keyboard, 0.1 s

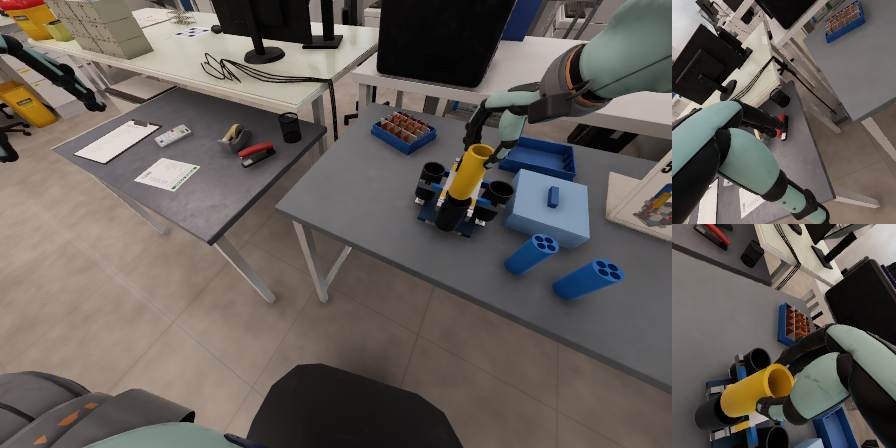R 213 226 296, 0 100 0, -21 0 98, 31, tips 13 17 104, 18 61 105, 3 61 105. L -315 115 233, 0 100 0, -26 0 -96, 81, tips 13 10 103, 18 -89 104, 3 -90 105. Base. Camera 439, -4 80 59, 100 5 0

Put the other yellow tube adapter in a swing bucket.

R> d1 x15
